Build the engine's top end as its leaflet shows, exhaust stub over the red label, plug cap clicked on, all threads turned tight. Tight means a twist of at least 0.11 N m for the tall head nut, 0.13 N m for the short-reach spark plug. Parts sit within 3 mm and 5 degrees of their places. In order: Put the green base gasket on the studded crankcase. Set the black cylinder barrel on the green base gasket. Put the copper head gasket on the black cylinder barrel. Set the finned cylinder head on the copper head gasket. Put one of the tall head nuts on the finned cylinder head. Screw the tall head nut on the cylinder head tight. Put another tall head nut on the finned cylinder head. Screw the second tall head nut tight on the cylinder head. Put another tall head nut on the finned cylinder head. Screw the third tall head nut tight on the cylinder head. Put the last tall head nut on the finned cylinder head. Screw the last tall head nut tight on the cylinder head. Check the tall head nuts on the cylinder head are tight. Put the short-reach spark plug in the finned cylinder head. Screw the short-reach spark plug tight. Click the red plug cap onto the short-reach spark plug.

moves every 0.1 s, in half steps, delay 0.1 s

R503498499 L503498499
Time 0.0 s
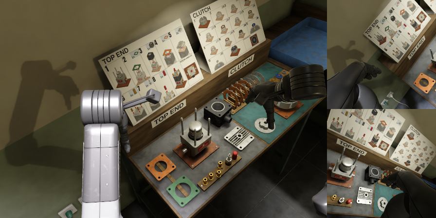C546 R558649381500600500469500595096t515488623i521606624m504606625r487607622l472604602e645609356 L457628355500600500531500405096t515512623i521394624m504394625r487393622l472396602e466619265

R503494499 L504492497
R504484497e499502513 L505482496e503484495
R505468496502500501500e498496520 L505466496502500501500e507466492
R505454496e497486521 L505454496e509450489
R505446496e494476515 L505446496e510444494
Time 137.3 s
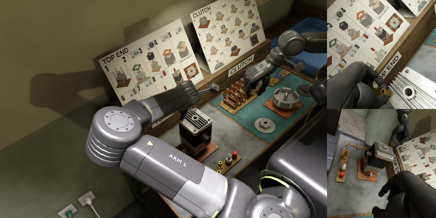C546 R569673428500600500401500484013t516527624i516566626m506544574r490540566l479539559e669628426 L497676409500600499524499403000t514464624i520443625m506456565r490459558l478459552e462597326

L503498500500580500500
L503498500501574498500t508477491m500499499r499499499l500499499
L503496500501572498500e468570483
L503498500501574498500e465606490
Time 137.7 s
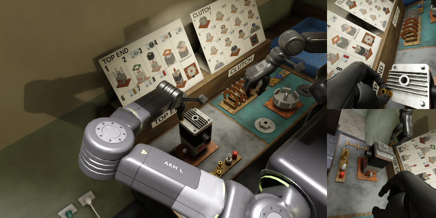C546 R569673428500600500401500484013t516527624i516566626m506544574r490540566l479539559e669628426 L497675410500600499475499403000t515464624i520443625m506456563r490458556l478458551e459599320

L504498498500584500500e470632502
L504498498500590500500e489628524
L505498497500602500500
L504498495498612499500t507477490r500499500
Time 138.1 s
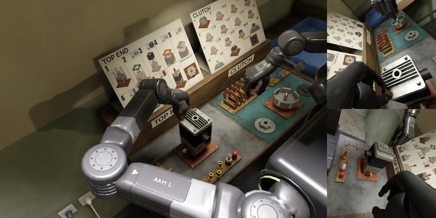C546 R569673428500600500401500484013t516527624i516566626m506544574r490540566l479539559e669628426 L497675410499600500429499430000t517464624i520443625m506455563r490458556l478458551e454620321

L504498495498620499500
L504498495500624500500
L505498494500628500500e568498604
L503498492500628500500e578484604
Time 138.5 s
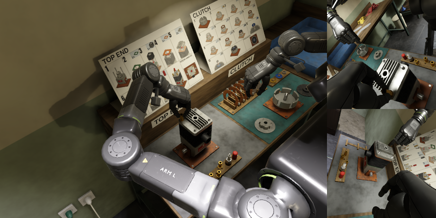C546 R569673428500600500401500484013t516527624i516566626m506544574r490540566l479539559e669628425 L497676410500600501400500499000t519464624i520442625m506455563r490457556l478458551e460629335

L501498493499628502500e588484602
L501498493499628502500e591478589
L499498492499628502500e586456575
L498498493500624503500e578430556
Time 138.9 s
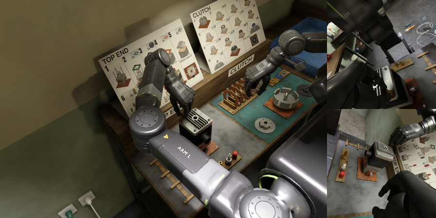C546 R569673428500600500401500484013t516527624i516566626m506544574r490540566l479539559e669628425 L498676410501600501431500573001t520464624i520442625m506455563r490457556l478458551e475627353

L495498493499610504500e565436541
L495498493499590504500e546452523
L494498495499558502500t502478491i500521490e526476513
L494498495500530500500
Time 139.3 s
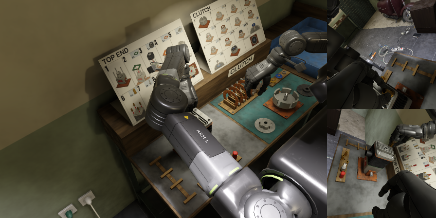C546 R570673428500600500401500484013t516527624i516566626m506544574r490540566l479539559e669628426 L498676409500600500492500600000t521464624i520442625m506455563r490457556l478458551e487616361

hold
Li502519492
hold
Lt502483494i503514495
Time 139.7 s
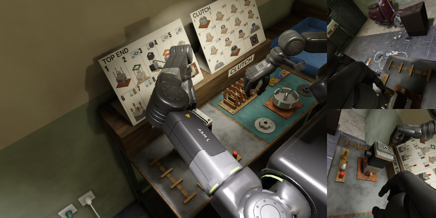C546 R569673428500600500401500484013t516527624i516566626m506544574r490540566l479539559e669628426 L498676409501600500500500600000t520464624i516442625m506455563r490457556l478458551e488614361

L498498496502496501500t500494498i501505498
L498498496502492501500t500501500i501500500
L497498498502478501500t500501500i500499500
L498498499500460500500t501501500i500499500
L498498499500426500500t500502500i499498500
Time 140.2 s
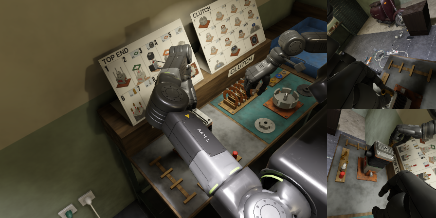C546 R569673428500600500401500484013t516527624i516566626m506544574r490540566l479539559e669628426 L497676409500600500494500600003t519466624i516440625m506455563r490457556l478458551e487615361

L501498498500396500500t500503500i499497500
L500498497500376500500e439510458
L500498497501370498500t500503500m500500501r500500501l500500501
L498498499501370498500t498502500m500501505r500500503l500502503e418488423
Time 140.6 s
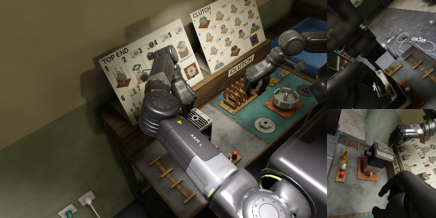C546 R569673428500600500401500484013t516527624i516566626m506544574r490540566l479539559e669628426 L497676410499600500440500580007t519469624i515437625m506455563r490457556l478458551e481618357

L501496498501370498500t497501500m500501504r500501504l500501503e413494407
L501496498500370500500t497501500m500501507r500503504l501502505
L501496498503372500500m500500506r500502505l501500503
L500496500503370500500t499500500i500499500r500501505l500500503e445462398
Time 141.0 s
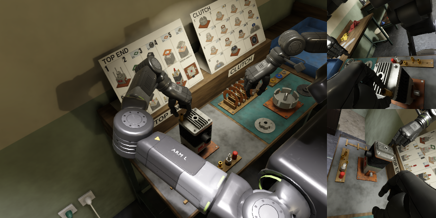C546 R569673428500600500401500484013t516527624i516566626m506544574r490540566l479539559e669628426 L497676410499600499400499508009t517470624i515436625m506457568r490459560l478460554e465616341

L500496497503372500500t499500500r500499503l500500502
L500496497503384500500m500500502r500500502e491416434
L502498497503398500500m500500502r500500502l501500501
L502496497503412500500l501500501e545382492
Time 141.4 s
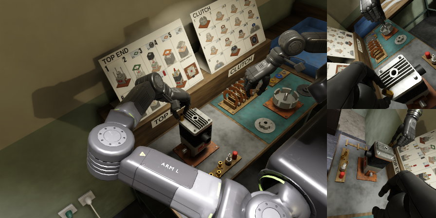C546 R569673428500600500401500484013t516527624i516566626m506544574r490540566l479539559e669628426 L497676410499600499426499432010t516471624i515435625m506457573r490460565l478460558e458607325

L502496497501434498500
L500496497501454498500l500501501
L500498497500468500500
L500498497500470500500
